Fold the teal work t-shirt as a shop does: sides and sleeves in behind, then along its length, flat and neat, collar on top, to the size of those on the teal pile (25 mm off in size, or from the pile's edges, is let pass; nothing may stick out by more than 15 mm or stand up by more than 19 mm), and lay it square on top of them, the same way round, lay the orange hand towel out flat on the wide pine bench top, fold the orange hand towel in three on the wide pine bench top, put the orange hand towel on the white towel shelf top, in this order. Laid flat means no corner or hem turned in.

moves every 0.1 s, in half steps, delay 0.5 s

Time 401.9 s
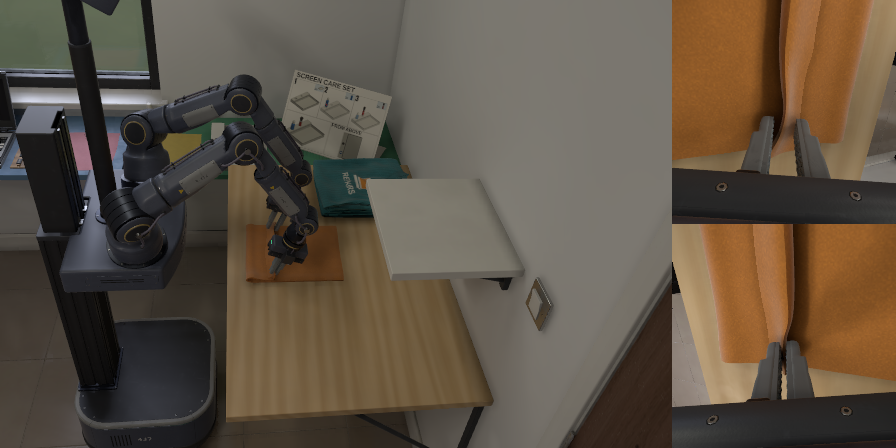C540 R479838591462593500592538513004e456719586 L474838642464593491408463490018e450719647

R506498501501500496518 L506496501499500496532
R508496501501500494500 L510496500501500494500
R511496502501500492512 L512496502503500491538
R510496500502500488500 L511496502502500488500
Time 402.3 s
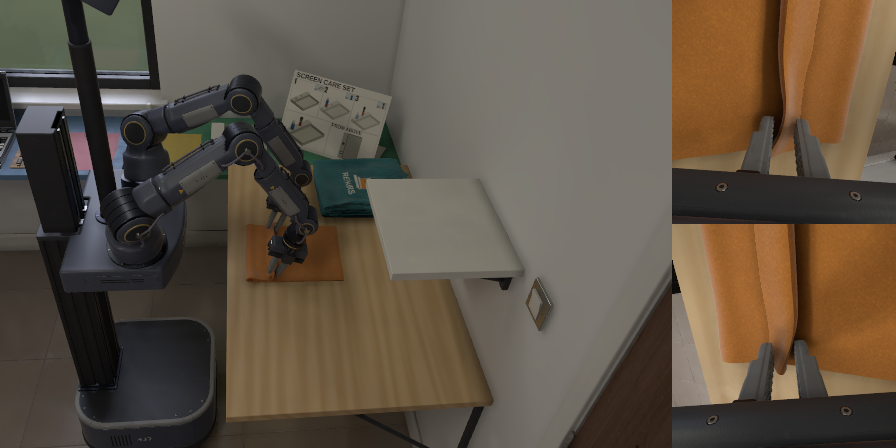C540 R479838591462593500592538513032e456719586 L474838642464593491408463490018e451719647

R510496500502500488500 L508496501500500488500
R504496501501500492500 L504496499501500492500
hold
hold
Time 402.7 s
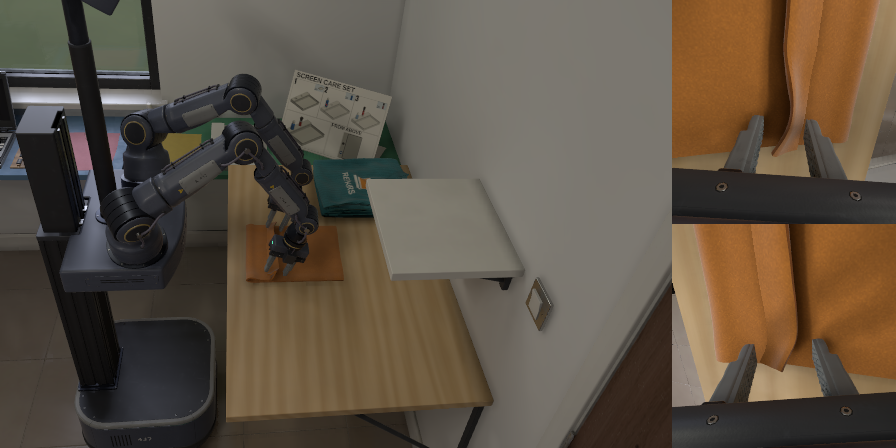C540 R481838591466594501593534514060e456718586 L476837642468594491406467490051e450718647

hold
R498488498501502496500 L498488500501500496500
R498478498500502490496 L496478503500500490497
R496474499502500488500 L494474503502498486500
